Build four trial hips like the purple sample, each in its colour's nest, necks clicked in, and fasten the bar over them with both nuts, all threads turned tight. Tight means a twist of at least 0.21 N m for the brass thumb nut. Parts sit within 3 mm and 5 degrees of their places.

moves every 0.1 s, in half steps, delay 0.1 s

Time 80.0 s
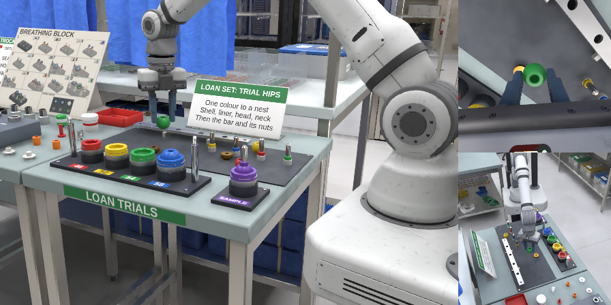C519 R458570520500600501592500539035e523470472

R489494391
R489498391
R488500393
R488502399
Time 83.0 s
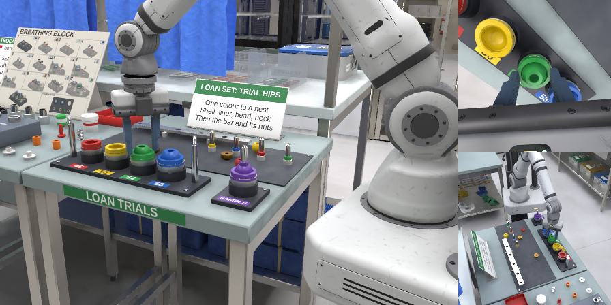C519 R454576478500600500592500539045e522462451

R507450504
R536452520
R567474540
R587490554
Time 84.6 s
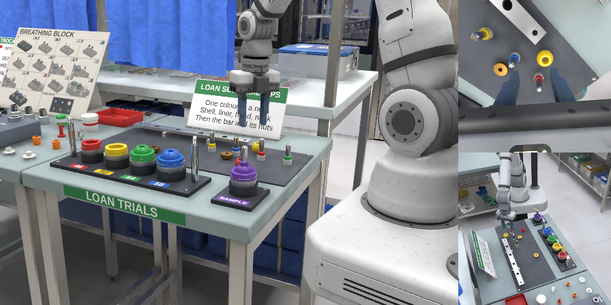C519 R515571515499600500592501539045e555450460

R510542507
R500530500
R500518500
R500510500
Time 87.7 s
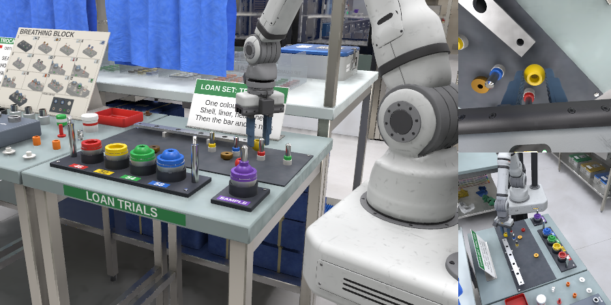C519 R518582517500600500592500539031e552454468

R448426479
R424440473
R411458466
R402478464
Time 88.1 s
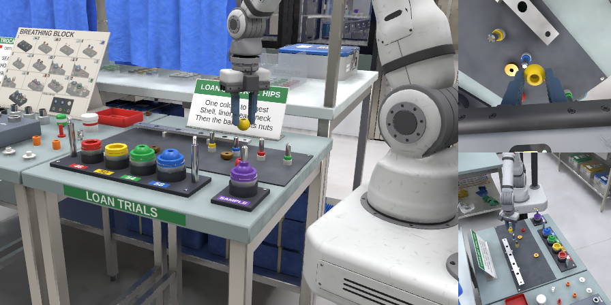C519 R506568512500600500592500539031e553450459

R400490461
R398498463
R398500463
R398500463
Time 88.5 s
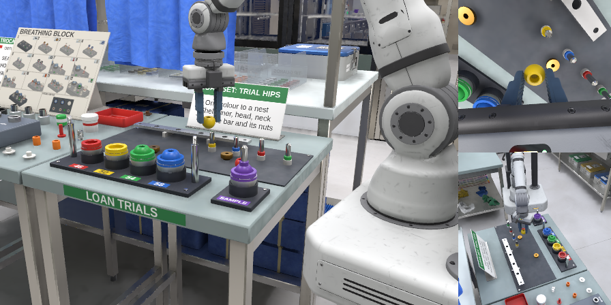C519 R485566504500600500592500539031e544452458

R400500461
R400500461
R400502461
R400502461
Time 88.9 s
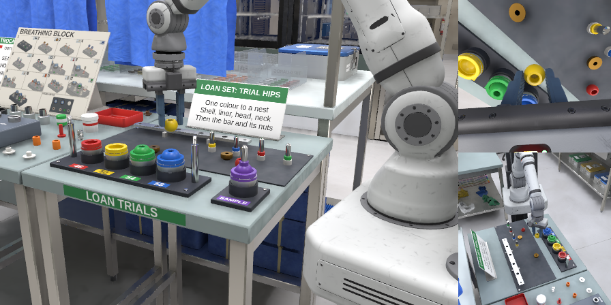C519 R464566496500600500592500539031e533457457

R401504462
R408508466
R420514469
R443516477
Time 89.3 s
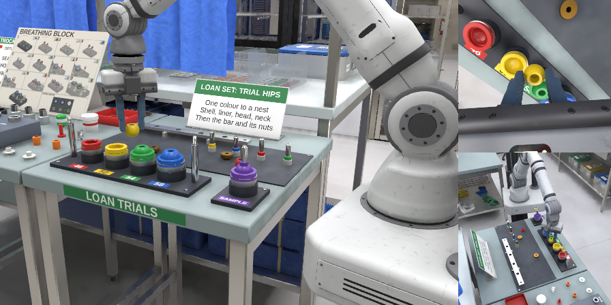C519 R444568489501600500592499539031e520465456

R466518487
R486516495
R496514499
hold
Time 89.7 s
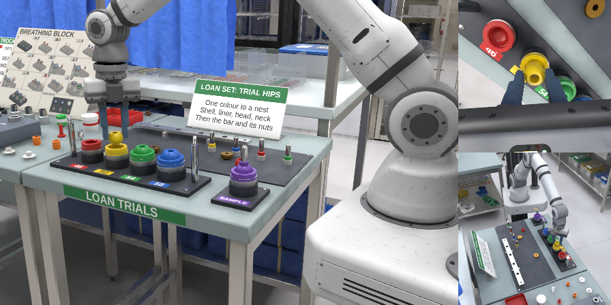C519 R437571486500600500592500539031e514470456

hold
hold
hold
R500506500
R500514500
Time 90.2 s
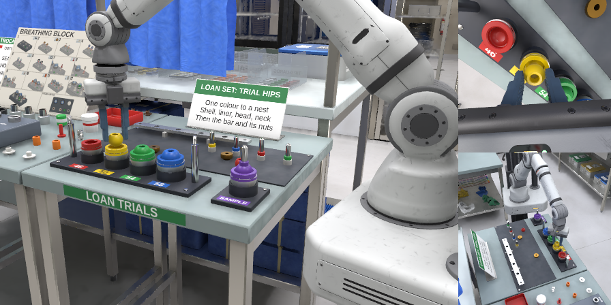C519 R437572486500600500592500539031e513471456

R500516500
R501514499
R501510499
R500506500
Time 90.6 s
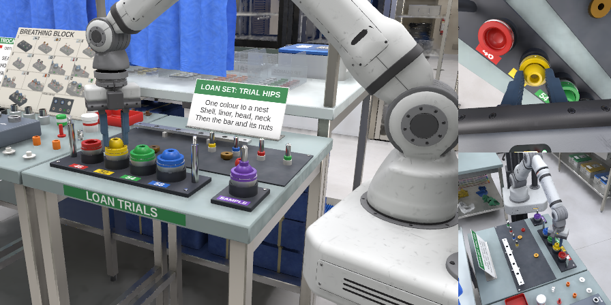C519 R437575486500600500592500539031e512472456

R500502500
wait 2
R500500500
R500500500500500500510
hold
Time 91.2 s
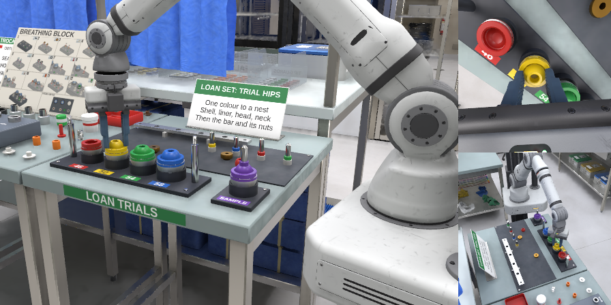C519 R437576486500600500592500539031e512472456

hold
hold
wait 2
R503476500
R508454500
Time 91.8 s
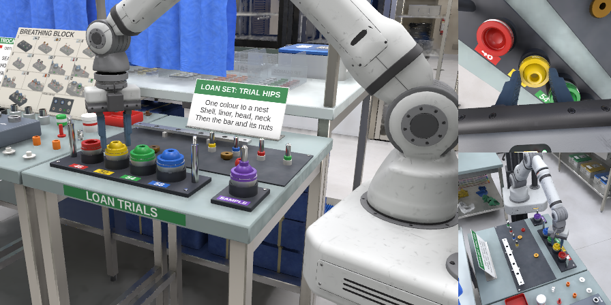C519 R437576486500600500592500539041e512472456

R540450501
R577464503
R598478504
R603488503
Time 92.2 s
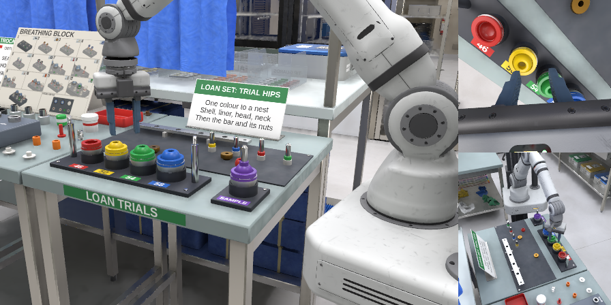C519 R445567487500600500592500539041e520465454

R603496503
R606498503
R606498503
R606500503
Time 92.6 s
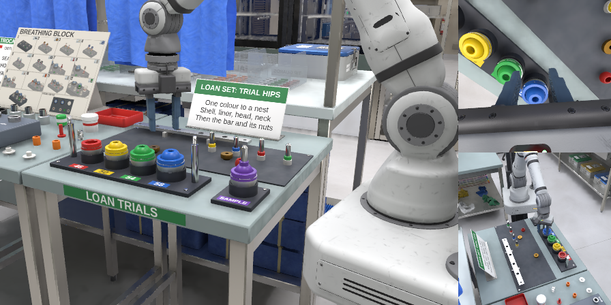C519 R467566487499600500592500539041e535455452

R606500503
R605502502
R603510503
R598522504
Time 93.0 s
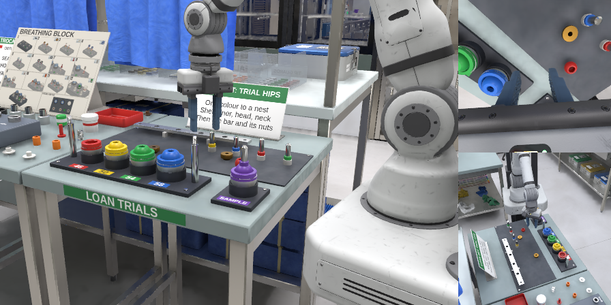C519 R489566488499600500592501539041e549449449

R579540503
R554554501
R527554500
R507542501
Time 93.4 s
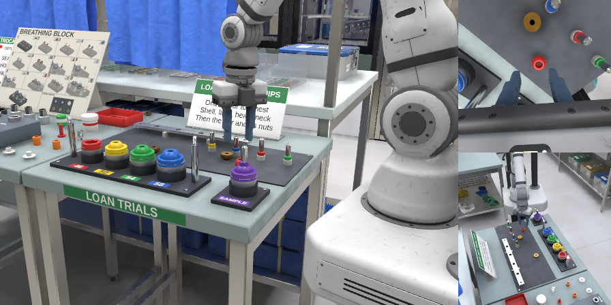C519 R506574488499600500592501539041e554447449

R500528500
R500518500
hold
hold
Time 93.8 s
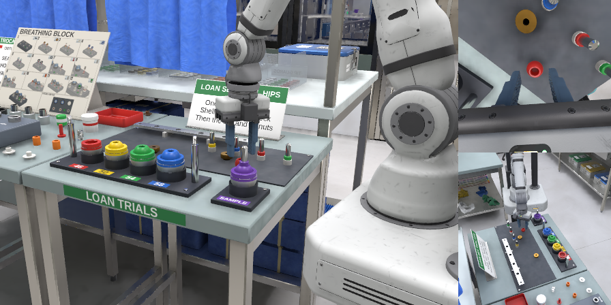C519 R507581488500600500592500539041e550449452

hold
hold
R500508500
R500516500
R500520500
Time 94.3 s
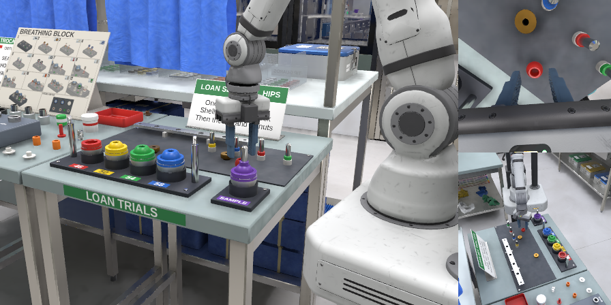C519 R507581488500600500592500539041e550449453

R501516499
R501512499
R500508500
hold
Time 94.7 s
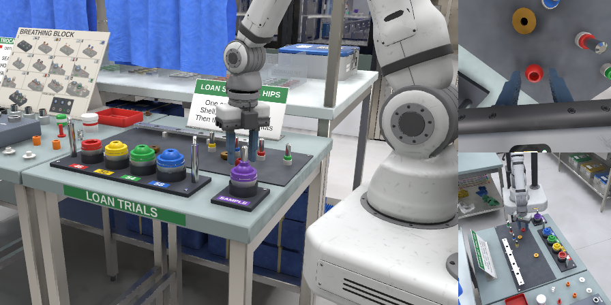C519 R507585488500600500592500539041e548450455

R500502500
R500500500500500500482
hold
hold
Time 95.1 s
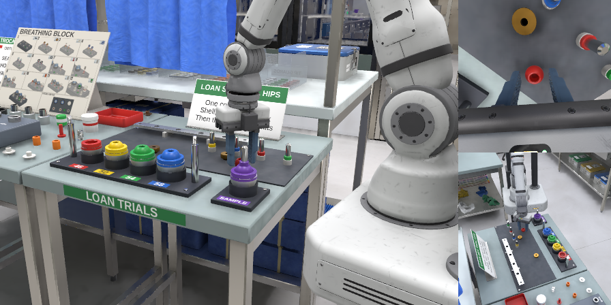C519 R507586488500600500592500539038e547451455

hold
hold
hold
R494474500500500500495
R483446501
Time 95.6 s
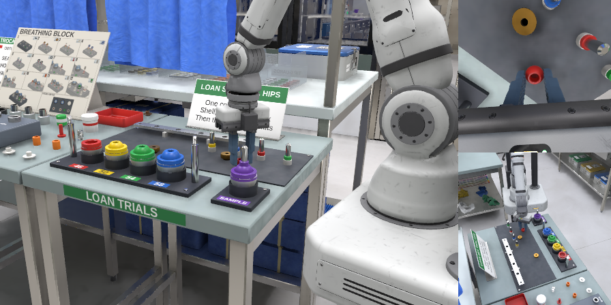C519 R507586488500600500592500539026e547451455

R453432503
R424436506
R400452508
R393466507
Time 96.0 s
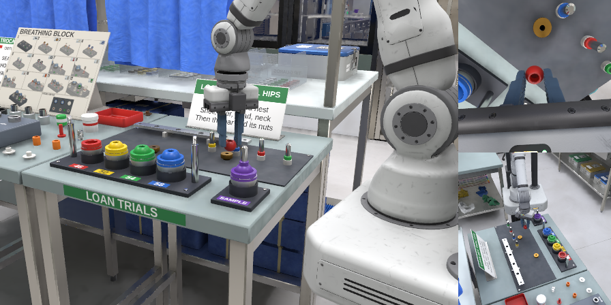C519 R498573489500600500592500539026e550449451

R387480507
R384488507
R384494507
R386496508
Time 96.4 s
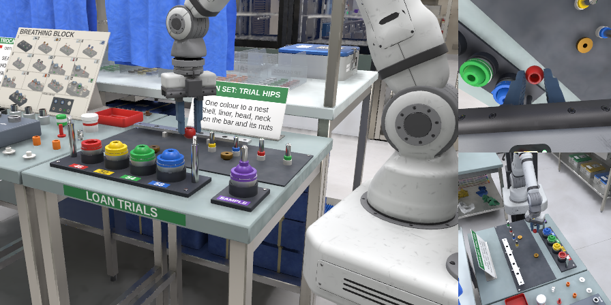C519 R475568491501600500592499539026e538454453

R386500508
R386502508
R386504508
R386504508
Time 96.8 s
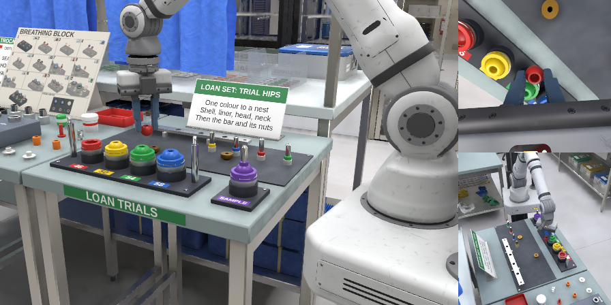C519 R451568492501600500592499539026e522464457

R391506508
R401506506
R425508504
R451510503
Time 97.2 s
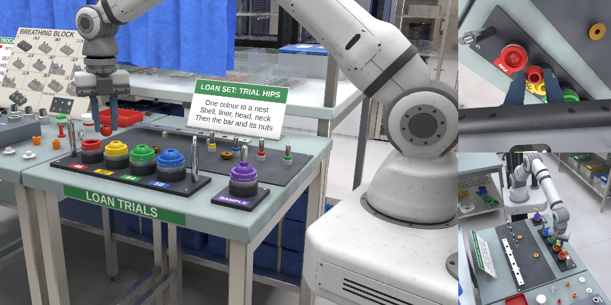C519 R428569494501600500592499539026e507478460

R476512502
R490512502
hold
hold
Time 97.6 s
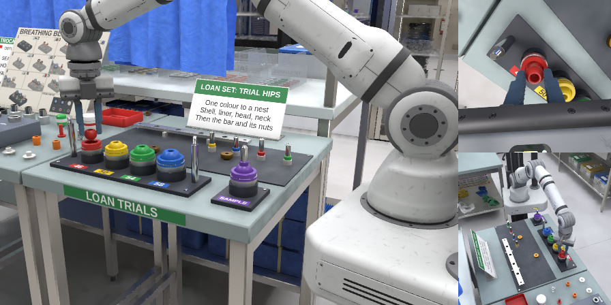C519 R421571494500600500592500539026e502485461

hold
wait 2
R501506499
R501514499
R501516499
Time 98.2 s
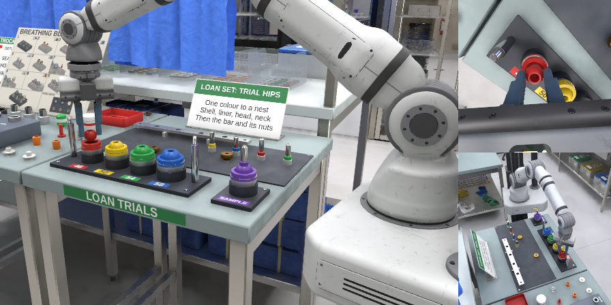C519 R421572494500600500592500539026e502485461

R500514500
R500510500
R500508500
hold
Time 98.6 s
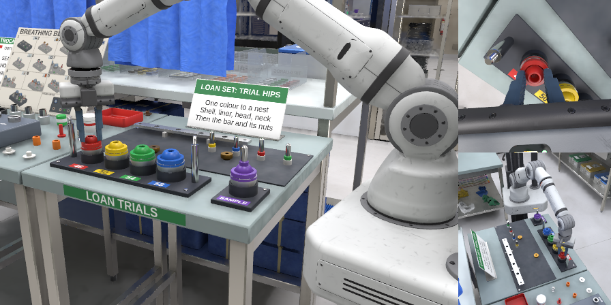C519 R421575494500600500592500539026e502486461

hold
hold
R501498499500500500510
hold
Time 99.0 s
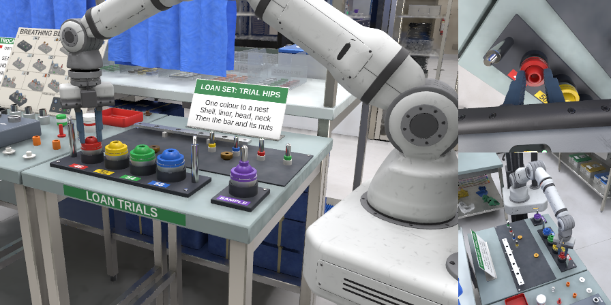C519 R421576494500600500592500539026e502486461

R500500500
hold
hold
hold
